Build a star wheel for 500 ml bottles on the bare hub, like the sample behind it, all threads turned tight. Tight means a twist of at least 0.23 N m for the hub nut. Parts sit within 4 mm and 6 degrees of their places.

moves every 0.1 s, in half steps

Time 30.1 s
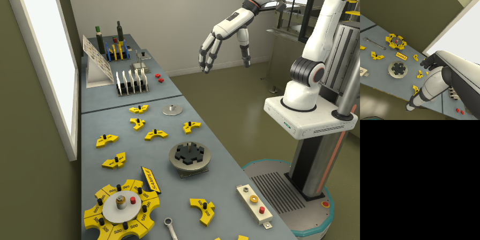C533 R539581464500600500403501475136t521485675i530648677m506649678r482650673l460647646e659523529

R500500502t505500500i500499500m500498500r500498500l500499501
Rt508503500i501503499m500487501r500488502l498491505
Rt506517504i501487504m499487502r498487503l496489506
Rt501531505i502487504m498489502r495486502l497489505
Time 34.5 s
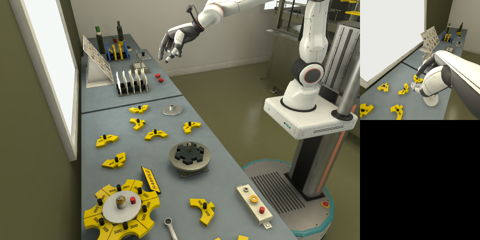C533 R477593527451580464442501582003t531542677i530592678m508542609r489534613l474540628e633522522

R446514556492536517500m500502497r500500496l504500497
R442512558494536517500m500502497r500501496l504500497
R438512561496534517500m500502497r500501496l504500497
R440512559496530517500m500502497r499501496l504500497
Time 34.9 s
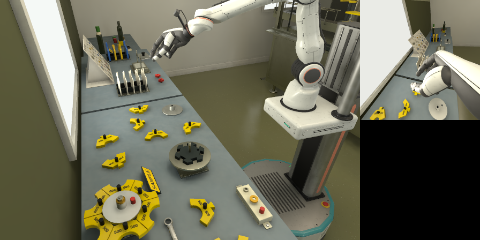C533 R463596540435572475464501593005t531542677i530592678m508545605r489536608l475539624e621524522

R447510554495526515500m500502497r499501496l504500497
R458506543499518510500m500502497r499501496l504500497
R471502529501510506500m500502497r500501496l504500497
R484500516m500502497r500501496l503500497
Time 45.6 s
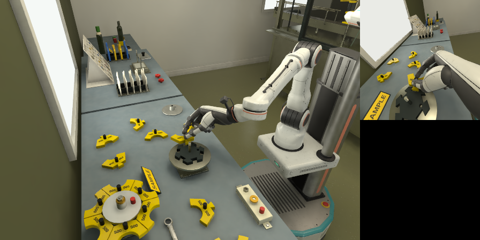C533 R503649452429567478471501596000t531553678i531582676m508557591r486553583l470553577e632586508

hold
R500498504
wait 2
R500498502
R498500502
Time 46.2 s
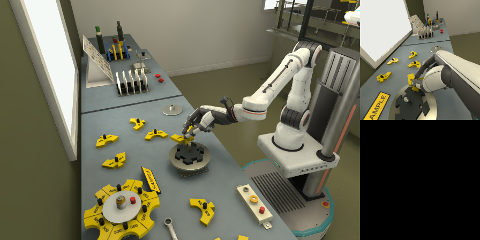C533 R503649453429567478471501596000t531553678i531582676m508557591r486553583l470553577e632586508

R494500501502502502500
R492502499
R494504499
R496504502
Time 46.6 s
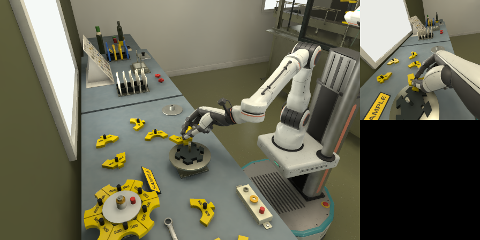C533 R501650452429567479471500596000t531553678i531582676m508557591r486553583l470553577e630586506

R500506504500500502500
R500508502
R502508502
R502510502
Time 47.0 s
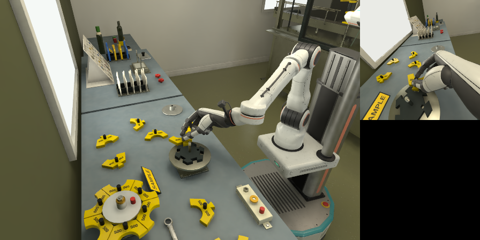C533 R501652452428566479471499596000t531553678i531582676m508557591r486553583l470553577e630586506

R500510502
R500508502
R502508502
R502508502
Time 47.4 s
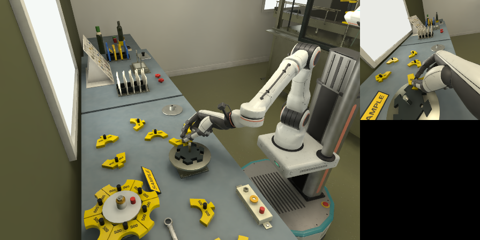C533 R501654452428566479471499596000t531553678i531582676m508557591r486553583l470553577e630586506

R500508502
R500498502
hold
hold
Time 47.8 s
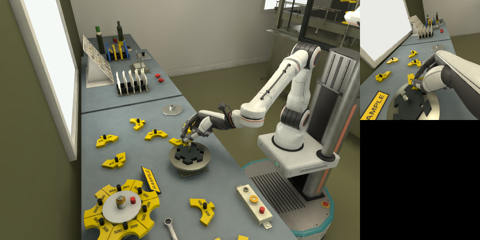C533 R501654452428566479471499596000t532553678i531583676m508557591r486553583l470553577e630586506

hold
hold
hold
Rt503489500i500506500
Rt507492498i499506500
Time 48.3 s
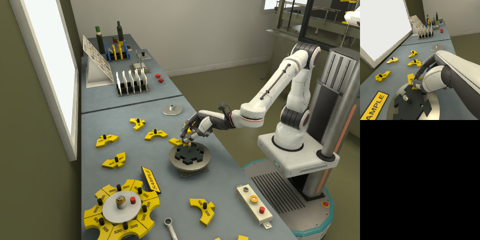C533 R501654452428566479471499596000t533550677i531584675m508557591r486553583l470553577e630586506

Rt510494497i498506500
Rt502489499i499506499
Rt495494501i500506501
Rt492496502i501503502
